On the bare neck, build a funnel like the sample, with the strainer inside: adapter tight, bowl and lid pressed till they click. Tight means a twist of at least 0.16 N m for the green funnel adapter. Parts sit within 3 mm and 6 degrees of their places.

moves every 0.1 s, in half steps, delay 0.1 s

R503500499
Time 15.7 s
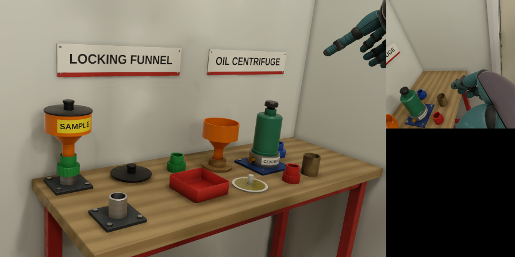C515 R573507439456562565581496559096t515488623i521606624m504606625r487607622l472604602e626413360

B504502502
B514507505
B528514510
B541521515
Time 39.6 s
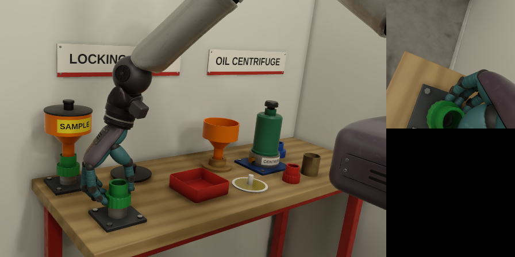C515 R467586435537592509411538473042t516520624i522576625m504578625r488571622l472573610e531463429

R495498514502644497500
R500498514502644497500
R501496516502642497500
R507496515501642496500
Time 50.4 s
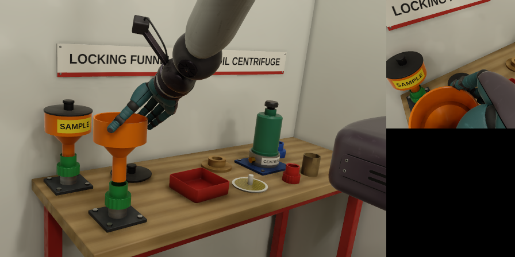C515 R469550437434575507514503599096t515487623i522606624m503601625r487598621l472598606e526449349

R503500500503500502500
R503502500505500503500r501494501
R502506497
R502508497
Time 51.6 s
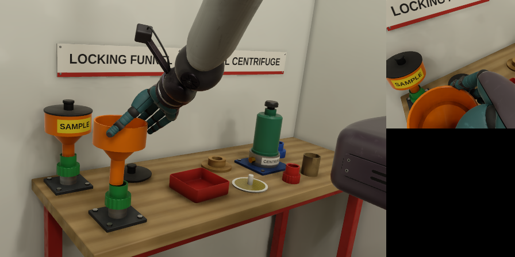C515 R470552437433573509514501599096t519486623i522606624m504601625r488596622l472598606e524454347

R498536499
R500538497498500496500
R498502503500500500500
hold
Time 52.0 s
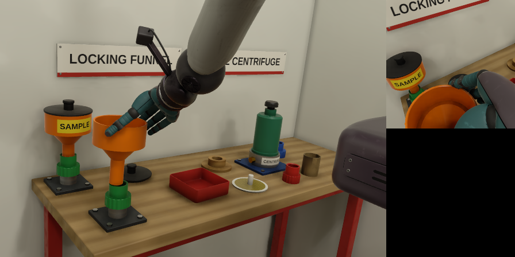C515 R470553437432573510514500599096t524487623i525606624m505600625r488596622l472598606e523455346

hold
Rt497549503m501486500
hold
hold
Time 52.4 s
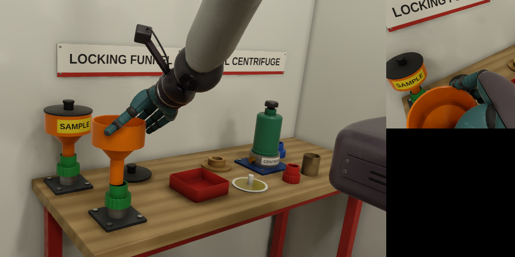C515 R469552437432573510514500599096t522487623i523606624m504600625r487596622l472598606e524454346

R502500501
R502494501
hold
hold
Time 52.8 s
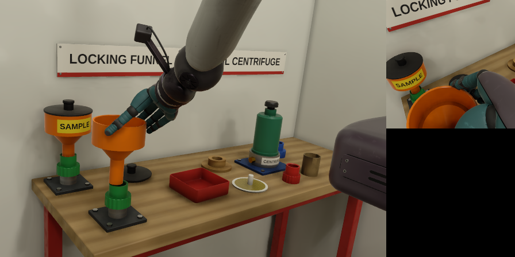C515 R469552437432573509514501599096t521487623i523606624m504601625r487596622l472598606e524454347

Rt500549503r501496500
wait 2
R503494500
R503492500t502549503m500485500r500496500
hold
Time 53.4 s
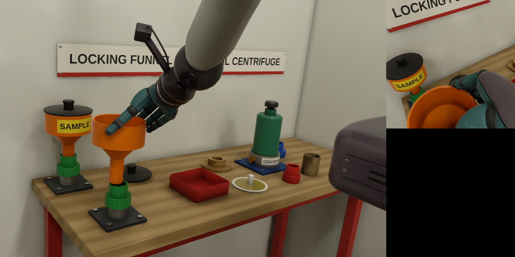C515 R469551437432573510514500599096t520487623i523606624m504601625r487596622l472598606e524454347

hold
Rr501499500
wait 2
R506498499501500498500
R506498495503500495500
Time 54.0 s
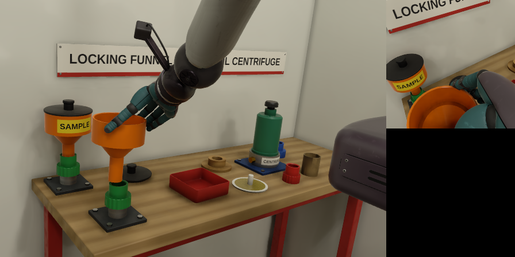C515 R469551437432573510514500599096t522487623i522606624m503601625r486596622l472598606e525453347

R507500493506500495500
R505504493
R504510498
R503512500
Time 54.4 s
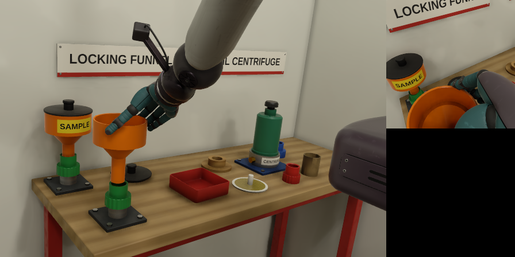C515 R470551437434574511514497599096t522487623i522606624m503601625r486596622l472598606e525455343

R503514500
R503512500
R502514501
R502512501
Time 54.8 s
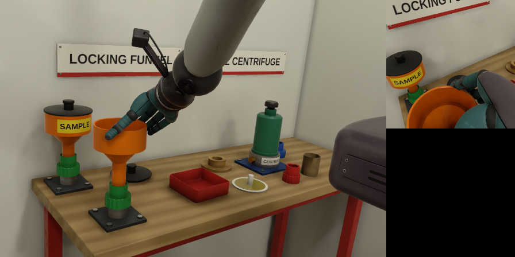C515 R470554436434574512514497599096t522487623i522606624m502601625r486596622l472598606e523457343

R503512500
R504512501
R504514501
R502514501
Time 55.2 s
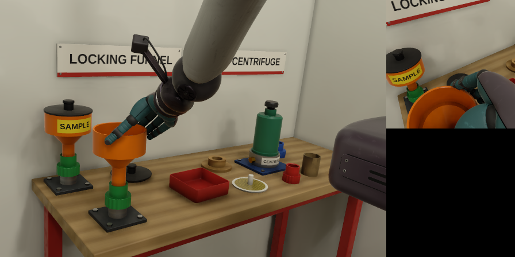C515 R470556437434574512514497599096t522487623i522606624m502601625r486597622l472598606e522459343

R502514501t499548503i500476505m501486500
R502512501
R503516500
R500520500
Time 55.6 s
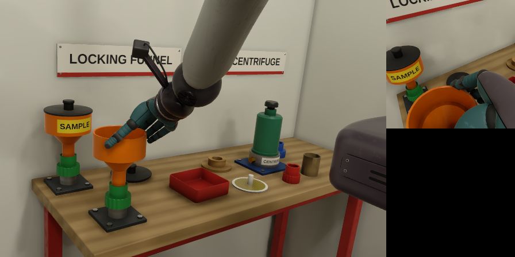C515 R470558437434574512514497599096t524487623i523606624m503600625r487596622l472598606e521461343

R500524500t496548503r500499500
R499528502t493549503i497476505m501486500r501500500
R500532500
R498534499
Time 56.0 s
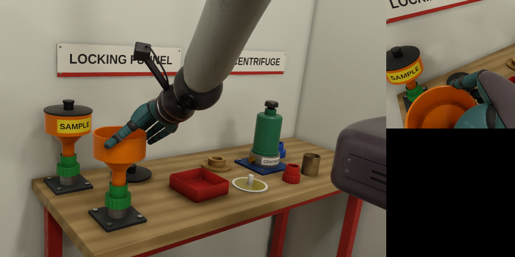C515 R470558437433573512514497599096t526487623i524606624m504600625r487596622l472598606e520462343

R497538500
R497542500
R498502503500500500500
R498500503498500496500
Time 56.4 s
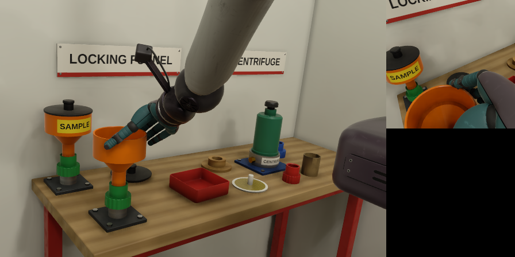C515 R470559437433573512514496599096t527487623i526606624m505600625r488597622l472598606e520463343

hold
Rt495549503r500498500
R500508503500500500500
hold
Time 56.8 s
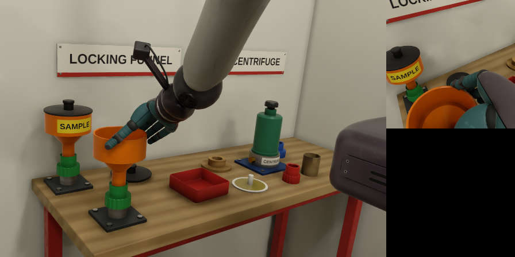C515 R470558437433574512514497599096t523487623i523606624m503600625r488597622l472598606e521461343

R499506502t497549503r500501500
R499502502500500497500
R499496502
Rt498549503r500497501
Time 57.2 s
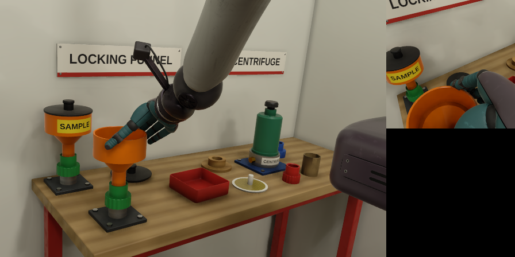C515 R470558437433574512515497599096t523487623i523606624m503600625r487597622l472598606e521462343

hold
R502498501
Rt500549503r500496500
hold
hold
R500496503t501549503r499500500
R500494503
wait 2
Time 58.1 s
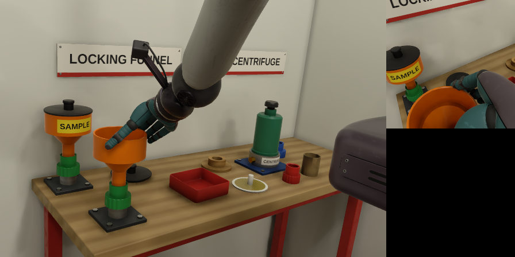C515 R470558436434574512515497599096t522487623i522606624m502600625r486597622l472598606e521461343

R503498500t503549503i500477505r500498500
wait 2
Rt502549502m501486500r500501500
R503498500
hold
Ri499476505r501497500
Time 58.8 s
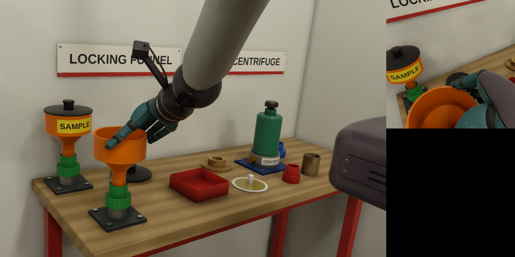C515 R470558436434574512514497599096t523488623i522606624m502601625r486597622l472598606e521461342

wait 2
R500496503t501524504i500488503m500493500r500500501
R499494504498498499500t500501500i500501500m500501500r500501500
Rt500498499i500503499m500502500r500503500l500502499
R502492501t501497498i500505498m500505500r500505500l500504498
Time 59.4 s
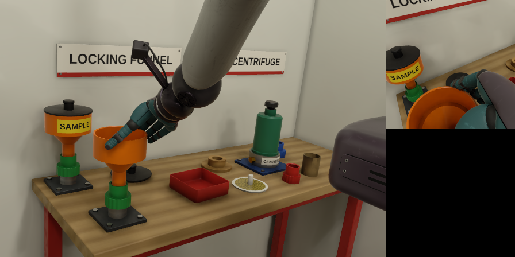C515 R470558437434575512514497599096t522485622i522606624m502601625r487597622l472598606e521461343

R511486498t500493496i500511494m501514495r500516496l500512493
R522476496t496489492i500510494m501514493r500516494l501511493
R533460494t494493495i499507495r501514494
R545446492t495499498i499504496m501504497l500505496
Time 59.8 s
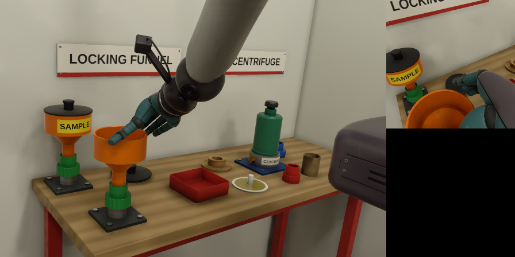C515 R471556437434575511514497599096t521477618i522613621m503613621r487611619l472608600e523458344

R553438491t498502501l499505496
R556434490499502502500t498501501
R549442490t498500500
R539454493
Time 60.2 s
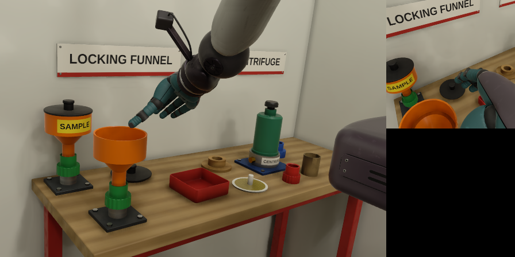C515 R480544435434574512514497599096t516477617i521617617m504617618r487618615l472613596e531447343

R525472496
hold
hold
hold
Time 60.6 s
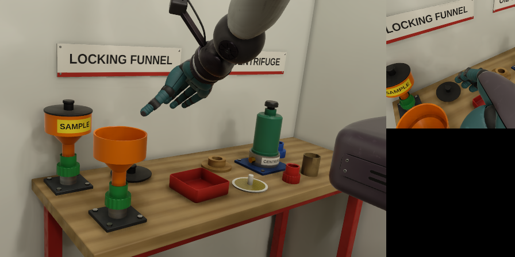C515 R484539434434574512514497599096t515477617i521617617m504617618r487618615l472614595e537441343

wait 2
Ri500499501
Rt500502502i501497503m501499502r500492502l499500500
Rt500506504i502493505m501495504r500464502l501479510
Rt501509505i502491505m502491505r501429477l504445506
Rt500509504i502492504m502491505r502437456l507430477
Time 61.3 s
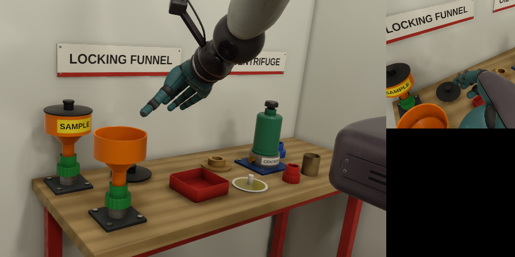C515 R484539434434574512514497599096t515480619i522612621m505614621r488592618l473600603e537441343

Rr501464452l505451455
Rl503482463
Rr501499493l501498482
Rm500499500r501500498l501500498
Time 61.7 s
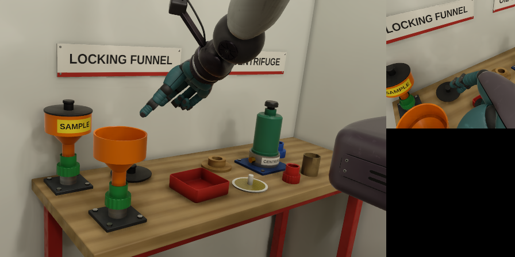C515 R484539434434574512514497599096t515488623i524606624m506607625r490540568l479539564e537441343

Rr500500498l500500498
Rl500500498
Rl500500498
Rl500500499
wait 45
R510488507500504497500t500516502i500486501m500490500
R520480517499510494500t500518502i500484501m500488500
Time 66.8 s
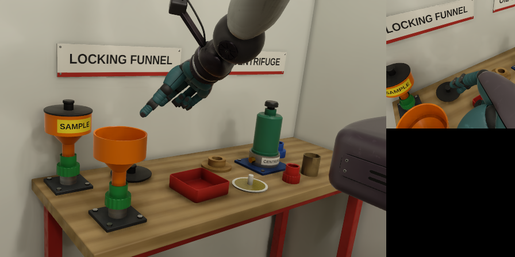C515 R484539434434574512514497599096t515488623i524606624m506606625r490540566l478539560e537441343

R541486536498518489500t500516501i500486500m500488500
R563500556496524485500t500512500i500488500m500488500
R585522577492532480500t500513500i500487500m500488500
R598536591489538478500t500515500i500487500m500488500
